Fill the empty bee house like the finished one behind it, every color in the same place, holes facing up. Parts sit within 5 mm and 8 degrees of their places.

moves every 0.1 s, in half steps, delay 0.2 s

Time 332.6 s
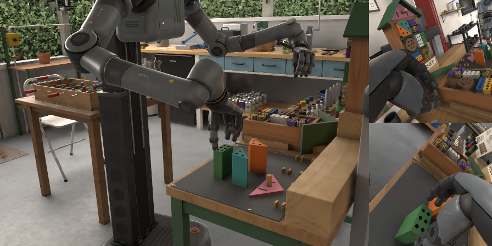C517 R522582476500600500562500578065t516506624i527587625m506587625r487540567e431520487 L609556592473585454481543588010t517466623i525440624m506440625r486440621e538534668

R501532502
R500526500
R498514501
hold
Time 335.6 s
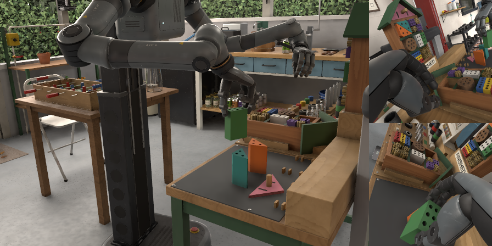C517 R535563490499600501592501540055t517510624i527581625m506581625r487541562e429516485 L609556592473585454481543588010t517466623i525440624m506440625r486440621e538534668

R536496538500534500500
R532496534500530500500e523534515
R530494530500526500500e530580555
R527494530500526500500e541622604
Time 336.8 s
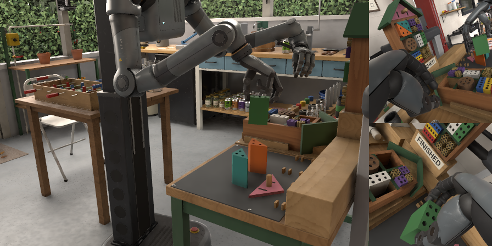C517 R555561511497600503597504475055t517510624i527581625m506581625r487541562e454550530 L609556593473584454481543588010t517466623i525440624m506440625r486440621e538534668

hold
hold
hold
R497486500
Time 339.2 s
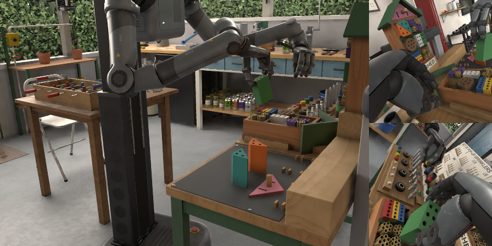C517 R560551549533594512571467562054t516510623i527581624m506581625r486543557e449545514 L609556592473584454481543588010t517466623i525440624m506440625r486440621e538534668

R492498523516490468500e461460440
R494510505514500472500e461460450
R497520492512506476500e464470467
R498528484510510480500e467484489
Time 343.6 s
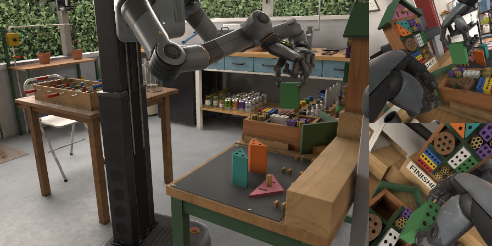C517 R578557532499600499582501442054t517510623i527581624m506581625r486543556e483530501 L609556592473584454481543588010t517466623i525440624m506440625r486440621e538534668

R481502501506504505500e492498493
hold
R500500500
hold
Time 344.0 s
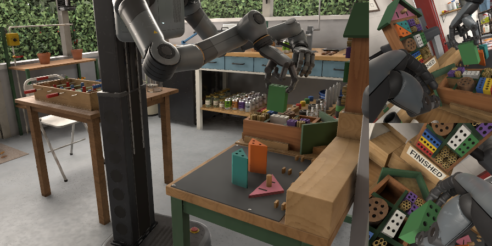C517 R575557532496600503580505440054t516510623i527581624m506581625r486543556e481530499 L609556592473584454481543588010t517466623i525440624m506440625r486440621e538534668

hold
hold
hold
R503522500498502501500t502508500
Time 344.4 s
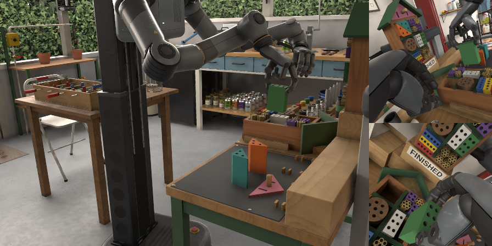C517 R575557532496600503580505440054t516510623i527581624m506581625r486543556e481530499 L609556592473585454481543588010t517466623i525440624m506440625r486440621e538534668

R504540502496502501500
R503536500496502501500
R501522502
R501516502500500500500
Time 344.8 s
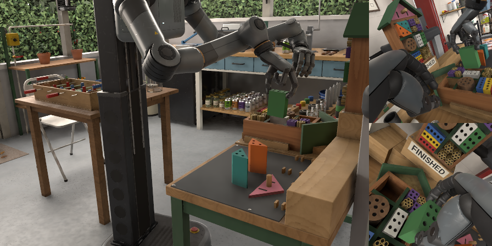C517 R575564532495600501579505439054t517510624i527581624m506581625r486543556e481531501 L609556592473585454481543588010t517466623i525440624m506440625r486440621e538534668

R501514504
R501514504
R501512502
R502508499
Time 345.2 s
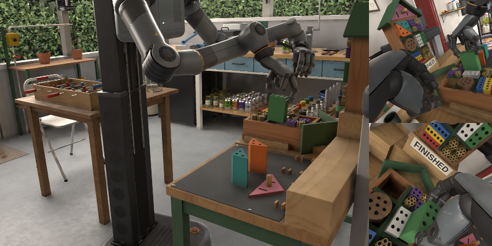C517 R576567533495600501579505439054t517510624i527581624m506581625r486543556e481532502 L609556592473585454481543588010t517466623i525440624m506440625r486440621e538534668

R502504496
R500506500498500497500
R495508504495500494500
R495508504
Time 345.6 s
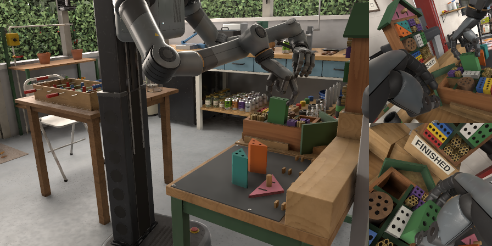C517 R576569533496600500579503439054t517510624i527581624m506581625r486543556e480532502 L609556592473585454481543588010t517466623i525440624m506440625r486440621e538534668

hold
hold
hold
R496514501498498497500
R493530500496496495500
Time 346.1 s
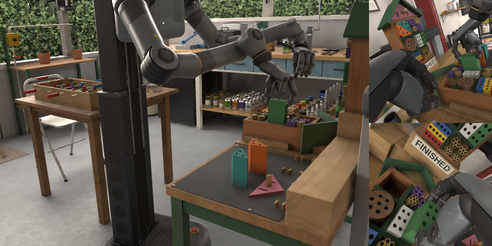C517 R575570533498600499579501439054t517510624i527581624m506581625r486543556e479532502 L609556592473585454481543588010t517466623i525440624m506440625r486440621e538534668

R494540499496498495500e486504498
R497542500e493504500
R500534500
R501522502
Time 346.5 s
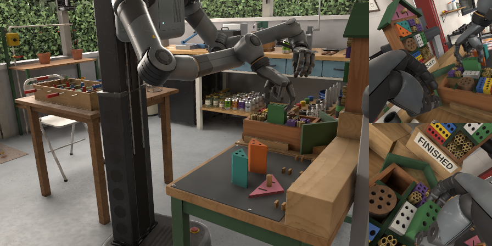C517 R574577533501600496580497440054t517510624i527581624m506581625r486543556e477533502 L609556592473585454481543588010t517466623i525440624m506440625r486440621e538534668

R500510500
hold
Rt500509499i500497500m500496499
hold
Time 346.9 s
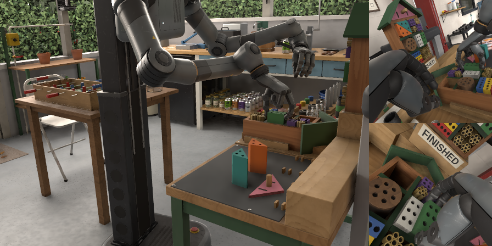C517 R575581533501600497580498440054t517510624i527581624m506581625r486543556e476534502 L609556592473585454481543588010t517466623i525440624m506440625r486440621e538534668

Rt500506500i500498500m500497499
Rt500502500i500499500m500499500
Rt500499500i500501500m500500501
Rt500499500m500501500
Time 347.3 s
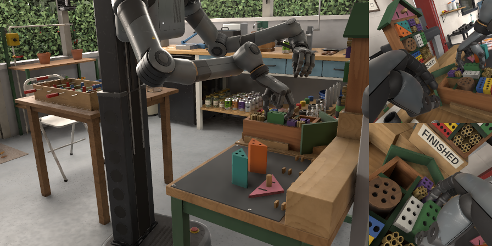C517 R575581533501600497580498440055t517510624i527581625m506581625r486543556e476534502 L609556592473585454481543588010t517466623i525440624m506440625r486440621e538534668

Rt500498500i500502500m500502500
Rt500497500i500502500m500503499
Rt500496500i500505500m500506500r500499502
Rt500498500r500499505
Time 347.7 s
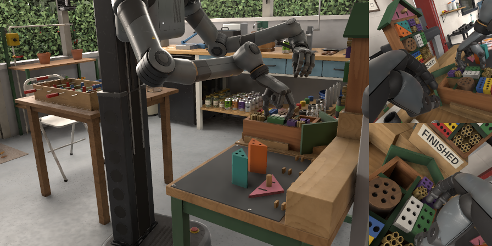C517 R575581533501600497580497440061t516507624i527584625m506584625r486543557e476534502 L609556592473585454481543588010t517466623i525440624m506440625r486440621e538534668

Rm500503500r500499505
Rm500500499r500499505
Rr500499505
R500498500r500499504
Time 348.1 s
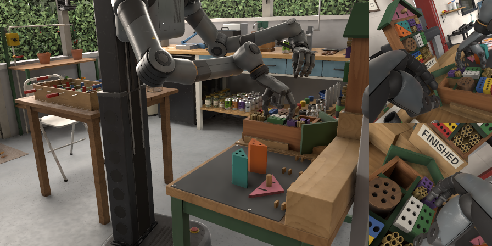C517 R575581533501600497580497440066t516506623i527587625m506588625r487542562e476534502 L609556592473585454481543588010t517466623i525440624m506440625r486440621e538534668

R499494498r500499503
R492476486500496500500
R482464471501490502500
R469474451501480502500
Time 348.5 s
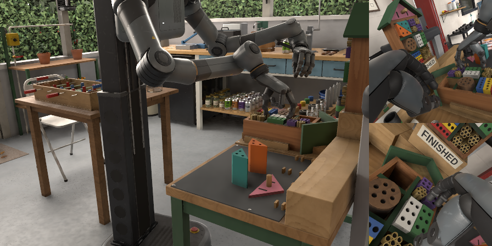C517 R574578532501600497581497441065t516505623i527587625m506587624r487540566e475534501 L609556592473584454481543588010t517466623i525440624m506440625r486440621e538534668

R460490435500470500500e435462439
R460498435500466500500
R465500442503466500500
R468502449503466500500
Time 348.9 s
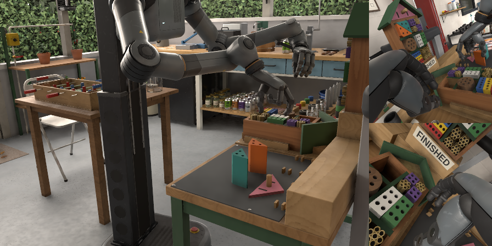C517 R566575518501600497592498462066t516505623i527587625m506587624r487540567e463526489 L609556592473585454481543588010t517466623i525440624m506440625r486440621e538534668

R472502451500464500500
R472502451500464500500 L501500502
R470500452501466502500
R470500452501466502500
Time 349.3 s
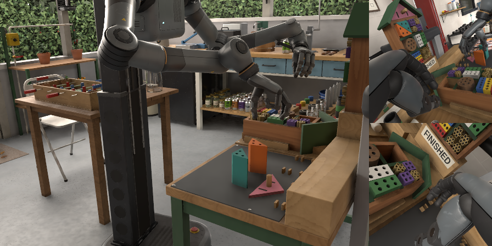C517 R560575509501600498599499485066t516505623i527587625m506587624r487540567e452515480 L609556592473584454481543588010t517466623i525440624m506440625r486440621e538534668

R472500451503466500500
R469502448503466500500
R466502443501464502500
R462506438500464500500
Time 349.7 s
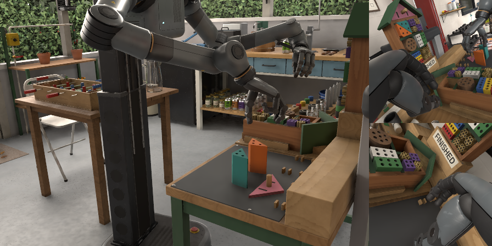C517 R553575496501600499599500514066t516505623i527587625m506587624r487540567e446501474 L609556592473584454481543588010t517466623i525440624m506440625r486440621e538534668

R463512436502468499500
R472528451501478502500
R484538475501488502500e513496498
R494530492500494500500e512504499 L500500500
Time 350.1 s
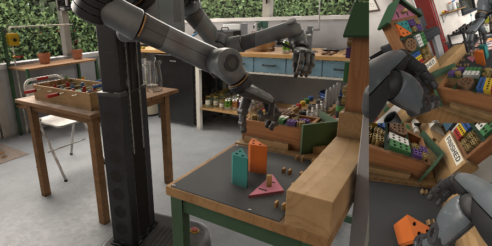C517 R546580485501600500594499534066t516505623i527587625m506587624r487540567e445488471 L609556592474585454481543588010t517466623i525440624m506440625r486440621e538534668

hold
hold
hold
hold
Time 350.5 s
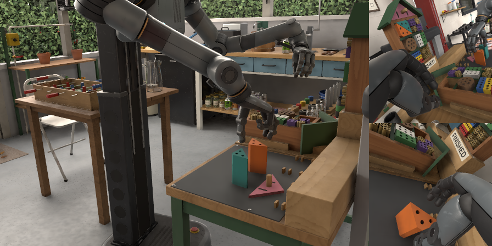C517 R546582484501600500593499536066t516505623i527587625m506587624r487540567e447489471 L609556592473585454481543588010t517466623i525440624m506440625r486440621e538534668

hold
R498516501t500506500i499494500m500494500
R498530501501500502500t500512500i499488500m500489500
R499532498t500504500i500498500m500499500
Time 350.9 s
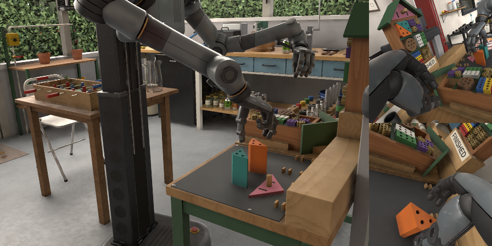C517 R546583484501600500593499536063t516507624i527586625m506586624r487540567e447490471 L609556592473585454481543588010t517466623i525440624m506440625r486440621e538534668

R502524499t501507500i500497500m500497500r500500497
R498514501t500502500i500496500m500496500r500501500
R498504501t500503500m500495500r500500501
Rt500501500i500499500m500499500
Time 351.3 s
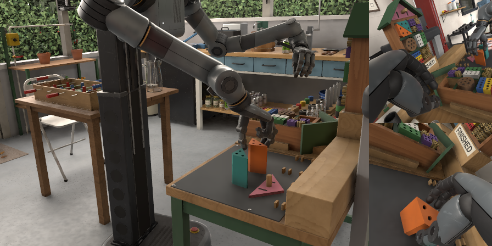C517 R545589484500600500593500536046t517516624i526577625m506578625r487541566e448493471 L609556592473585454481543588010t517466623i525440624m506440625r486440621e538534668

Rt500506500i500498500m500498500r500500499
Rt500504500i500497500m500496500r500500501
Rt500504500i500495500m500495500r500500501
Rt500504500i500495500m500495500r500500501
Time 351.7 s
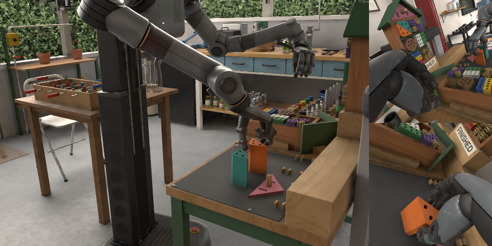C517 R545589484500600500593500536039t517520624i526575625m506575625r487540566e448493471 L609556592473585454481543588010t517466623i525440624m506440625r486440621e538534668

Rt500504500i500495500m500495500
Rt500504500i500495500m500495500
Rt500501500i500499500m500499500
Rt500504499i500499499r500500498
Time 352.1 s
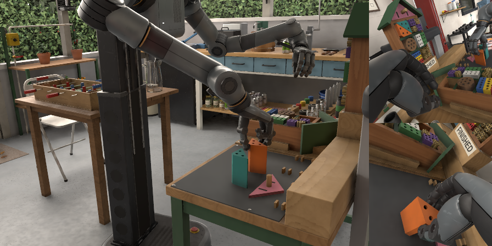C517 R545589484500600500593500536032t517521624i526570625m506570625r487540567e448493471 L609556592473585454481543588010t517466623i525440624m506440625r486440621e538534668

Rm500500499r500500497
R500496500t500506499i500497500m500497499r500500497
R500480500r500500497
R500458500
R500428500500502500500
